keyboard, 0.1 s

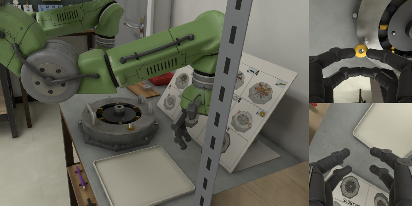R 119 362 527, -1 100 0, -91 0 41, 34, tips 18 -25 146, 18 25 147, -18 25 147, -18 -25 146. L -158 376 850, -10 99 -1, 21 1 -98, 16, tips 18 16 132, 18 -16 131, -18 -5 131, -18 6 131. Base. Camera 472, 3 44 90, 100 -6 0

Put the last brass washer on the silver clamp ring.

R> x1 L> a1 f2 s3 x15
